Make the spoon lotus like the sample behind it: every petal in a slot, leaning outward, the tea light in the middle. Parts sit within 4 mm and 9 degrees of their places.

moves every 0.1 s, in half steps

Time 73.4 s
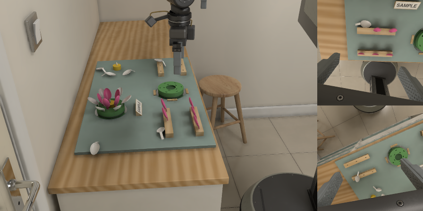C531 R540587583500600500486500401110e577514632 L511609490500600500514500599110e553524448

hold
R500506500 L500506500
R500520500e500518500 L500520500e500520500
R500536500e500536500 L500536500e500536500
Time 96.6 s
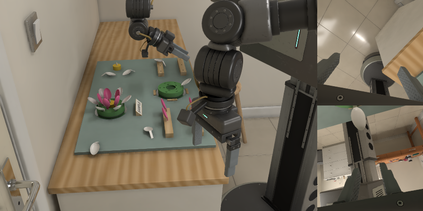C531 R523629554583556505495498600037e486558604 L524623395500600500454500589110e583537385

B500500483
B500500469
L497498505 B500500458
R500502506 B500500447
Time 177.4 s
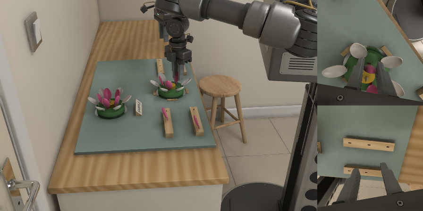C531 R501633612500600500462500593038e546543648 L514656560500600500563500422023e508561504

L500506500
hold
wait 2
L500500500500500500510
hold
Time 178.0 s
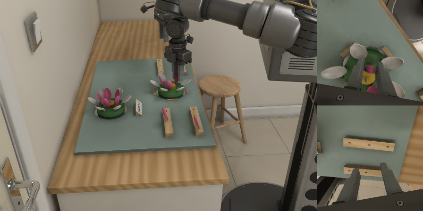C531 R501633612500600500462500593038e546543648 L514656560500600500563500422023e508561504

hold
hold
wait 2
L501488499
L500470500
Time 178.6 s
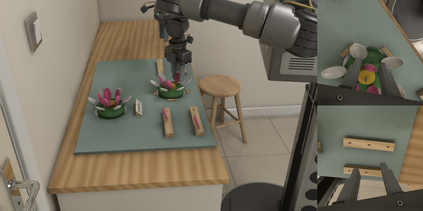C531 R501633612500600500462500593038e546543648 L514656560500600500563500422033e508561504

L500448494500506500500
L502432485499520501500
L502436466500546503500e502434469
L505458442498578504500
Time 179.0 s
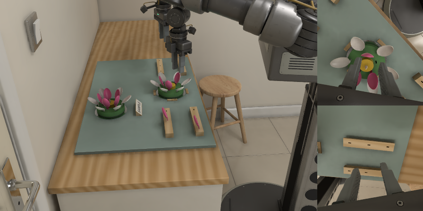C531 R501633612500600500462500593038e546543648 L514644557499600500551500414033e508551500

L506482425498602504500
L506494417498614504500
L506498417500616506503
L506500417501618504500e489468424
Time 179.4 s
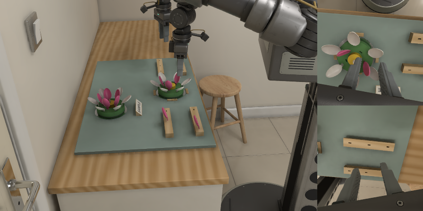C531 R501633612500600500462500593038e546543648 L515642541495600501480500402035e506543488

L509500417501620504500
L509498417503620503500
L510500418504618504500
L507500418505618503500
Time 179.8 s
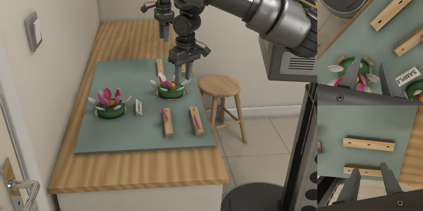C531 R501633612500600500462500593038e546543648 L517642525495600507414500448036e504539471

L510500418506618500500e496500396
L510500418504618499500e500502395
L512500417504620499500e504506397
L513500416504620499500e508510401
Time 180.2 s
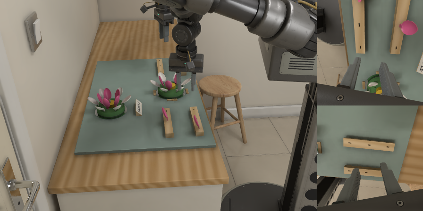C531 R501633612500600500462500593038e546543648 L519642508503599512404500527036e503540450

L513500416504618496500e513508410
L513500413504620496500e517506420
L510502416503616495500e516504434
L510506421502606496500e512504454
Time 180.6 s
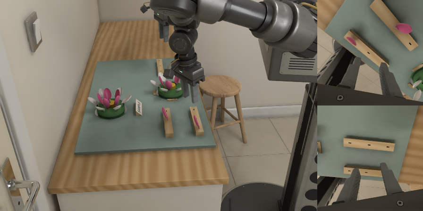C531 R501633612500600500462500593038e546543648 L521642492514599508452500588036e506541433

L508516437500586497500
L505528458500560497500
L503530476499534499500
hold
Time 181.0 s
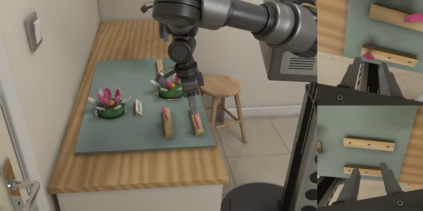C531 R501633612500600500462500593038e546543648 L522646482518598501496500600036e506545429

hold
L500500500500500500500
hold
hold
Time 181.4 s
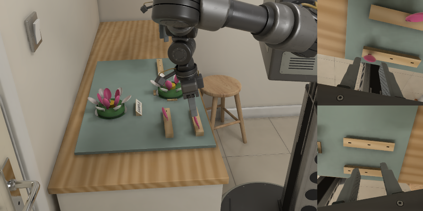C531 R501633612500600500462500593038e546543648 L522647482518598501497500600036e506545429

L503514500
L504528502
L507538502
L507540502
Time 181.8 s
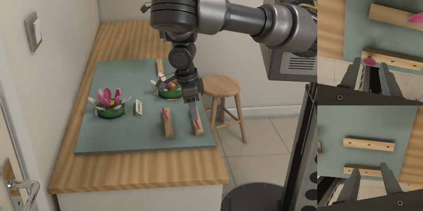C531 R501633612500600500462500593038e546543648 L523651482518598501497500600036e504549430

L507536499
L507530499500500500497
L504518499
L503512500
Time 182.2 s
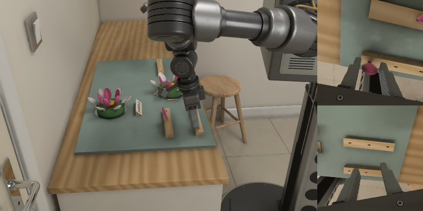C531 R501633612500600500462500593038e546543648 L524658482518598500497500600033e503555431

L500504500500500500497
hold
L500500500500500500497
hold
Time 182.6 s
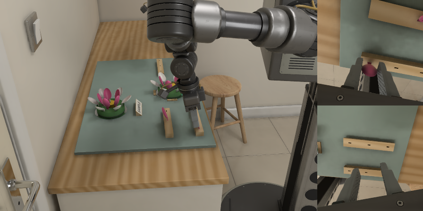C531 R501633612500600500462500593038e546543648 L524658482518598500497500600028e503555431

L500500500500500500497
hold
L500500500500500500497
hold
L500500500500500500497
hold
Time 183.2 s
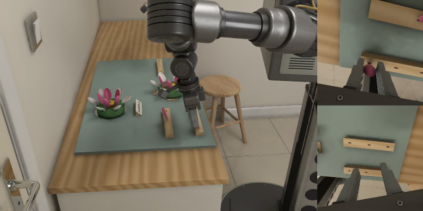C531 R501633612500600500462500593038e546543648 L524658482518598500497500600024e502555432

L500496500500500500497
L500482500
L500462500500500500497
L500444500
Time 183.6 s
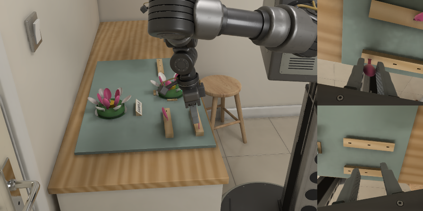C531 R501633612500600500462500593038e546543648 L524653482518598500497500600023e503552431

L498430504500496500500
L497416521500478500497
L495412542500454500500
L492438569499426501500
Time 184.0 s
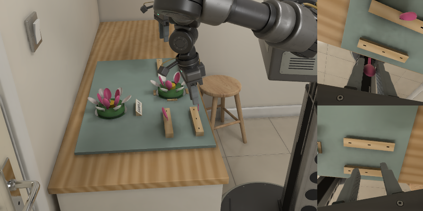C531 R501633612500600500462500593038e546543648 L523637487517598504476500597022e508541429

L489468590499404501500e494478551
L489492601499394501500e483492568
L486498604500390500500e483496577
L487500603500390500500e484498584
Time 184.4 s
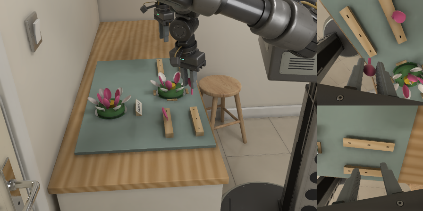C531 R501633612500600500462500593038e546543648 L521635507510599513418501557022e506538442

L486500598500390500500e489496590
L486500598499388501500
L485500600499388501500
L485500600500388500500
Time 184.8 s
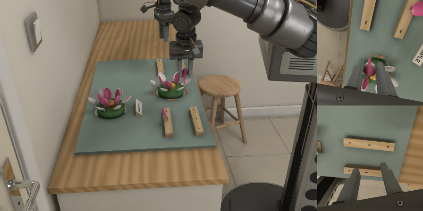C531 R501633612500600500462500593038e546543648 L518635527499599515401501486022e504537461

L486502596500390500500
L488508591500394500500e517504611
L490518582500404500500
L491540562500428500500
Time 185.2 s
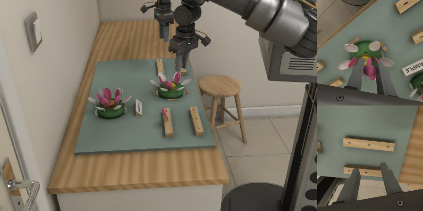C531 R501633612500600500462500593038e546543648 L515638544490599510433501426022e507538483

L495560542500452500500
L496564520500474500500
L498552504
L500530497
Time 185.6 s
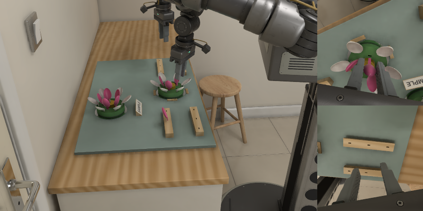C531 R501633612500600500462500593038e546543648 L515649548489599508446501416022e506548492

hold
hold
hold
hold
L499502501
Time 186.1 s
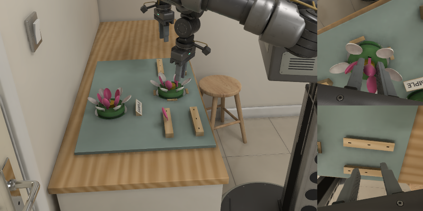C531 R501633612500600500462500593038e546543648 L515650548489599508445501416022e506549492

L497506503
L496510504
L497510503500502500500
L500508500
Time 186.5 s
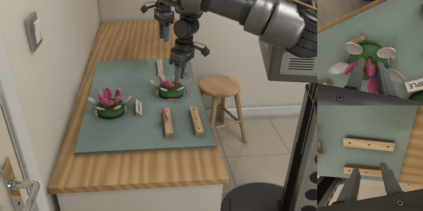C531 R501633612500600500462500593038e546543648 L514651548489599508445501416022e505551493

L500508500
L500508500
L500510500
L501510499
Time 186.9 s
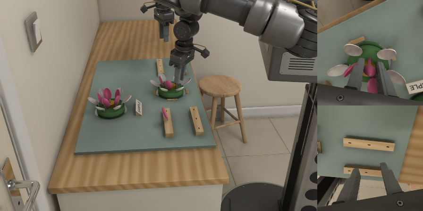C531 R501633612500600500462500593038e546543648 L514653548489599509445501417022e505552493

L501512499
L500512500
L500512500
L500512500
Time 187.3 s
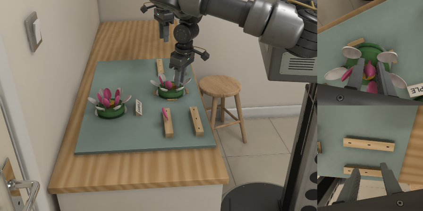C531 R501633612500600500462500593038e546543648 L514655548489599508445501417022e505554494

hold
hold
hold
L501500499500500500510
hold
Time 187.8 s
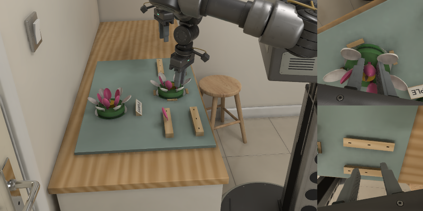C531 R501633612500600500462500593038e546543648 L514656548489599509445501417022e505555494

hold
hold
L500496500
L500480500
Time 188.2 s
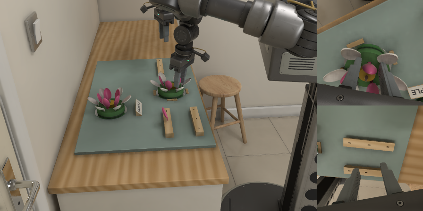C531 R501633612500600500462500593038e546543648 L514656548489599508445501417032e505555494

L499458499500502500500e506462492
L498438491499512499500e508444479
L497432479497528497500
L494448454493560493500
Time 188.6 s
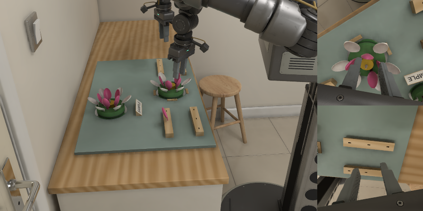C531 R501633612500600500462500593038e546543648 L514644546491599509434501425032e506546490

L488470433489590491503
L483488418485608492500
L482498414483614493500e501470453
L482500414482616498500
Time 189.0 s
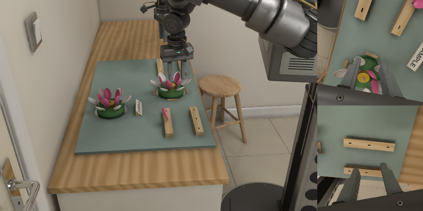C531 R501633612500600500462500593038e546543648 L511642529500600501401500488035e505539478

L479498414483616502500
L478498412483618505500
L475500412483616508500
L474500414485616511500e510470467
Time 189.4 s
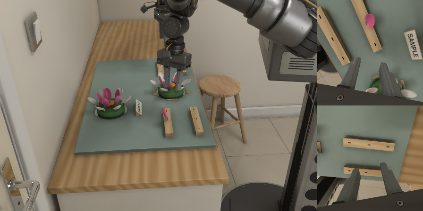C531 R501633612500600500462500593038e546543648 L506642512493599492422499563035e507533472

L475500418488614513503e504480448
L477502427492608515500e490512420
L480508435494596514500e484532410
L483522451495572510500
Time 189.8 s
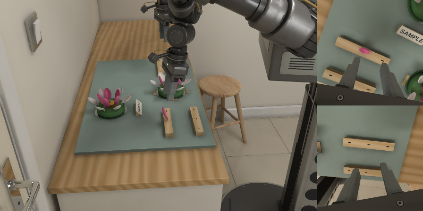C531 R501633612500600500462500593038e546543648 L501643498479598497482499598038e506534457

L490530468498546507500
L496524487500522503500
hold
hold
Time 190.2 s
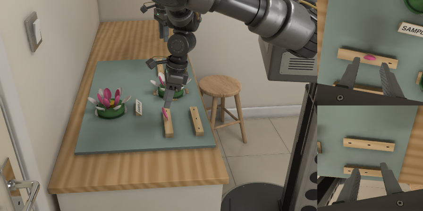C531 R501633612500600500462500593038e546543648 L501647496477597500496499600038e504539451

hold
hold
L497512500
L494526500e487532501
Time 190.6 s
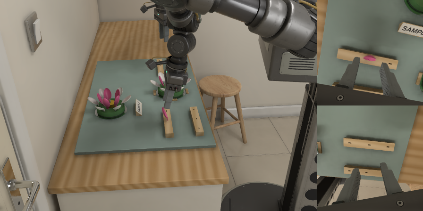C531 R501633612500600500462500593038e546543648 L500648496477597500496499600038e504539452

L492538500499500501500e479554495
L490542498
L492536500
L494526500500500500497
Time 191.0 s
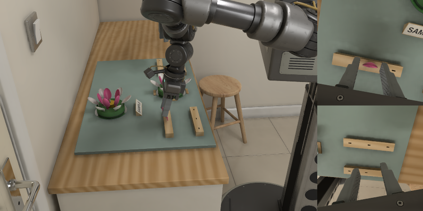C531 R501633612500600500462500593038e546543648 L498656495476597499496500600038e500549451

L499518501
L499510501
L499504501500500500497
hold
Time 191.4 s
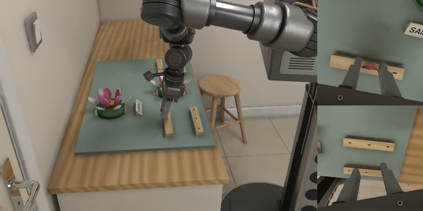C531 R501633612500600500462500593038e546543648 L498658496476597499496500600032e499551451

L500500500500500500497
hold
L500500500501500501497
hold
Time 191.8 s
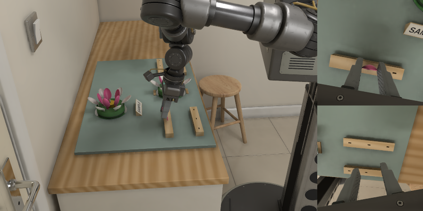C531 R501633612500600500462500593038e546543648 L498658496476597500496499600027e499551451

L501500499500500500497
hold
L500500500500500500497
L500500500
L500496500500500500497
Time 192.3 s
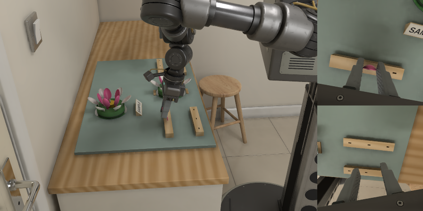C531 R501633612500600500462500593038e546543648 L498657496476597500496499600025e499551451

L500480500
L499462499500500500497
L499442499
L500426500500498500497
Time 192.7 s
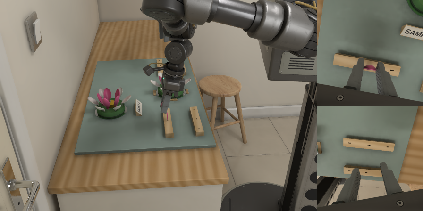C531 R501633612500600500462500593038e546543648 L498651495476597500496499600023e501546450

L500404506500486500500
L501394513500466500500e540410515
L503418527500434500497e533426551
L505456539500408500500e517460582
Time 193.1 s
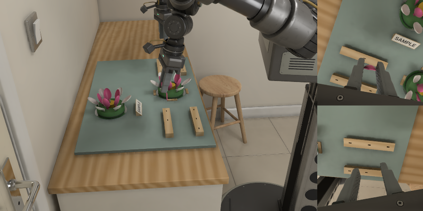C531 R501633612500600500462500593038e546543648 L498633498476597495473499596023e508530452

L506486546499392499500e503490594
L504496547497388500500
L507502544499388501500
L510500544499388501500e502510568
